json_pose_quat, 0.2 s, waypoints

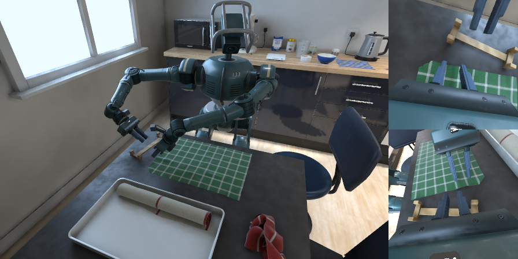R 431 -336 88, 10 81 -58, 99 -12 0, 20. L 476 -251 51, -6 -58 -81, -99 10 -1, 32. Base. Camera 1214 147 705, -81 -23 -54, -27 96 0
{"right": {"position": [0.431, -0.336, 0.088], "rotation": [0.304, -0.664, -0.590, -0.344], "gripper": 0.020}, "left": {"position": [0.476, -0.251, 0.051], "rotation": [0.227, 0.636, -0.707, 0.209], "gripper": 0.032}, "base": [0.000, 0.000, 0.000]}

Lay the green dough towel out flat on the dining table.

{"left": {"position": [0.473, -0.251, 0.037]}}
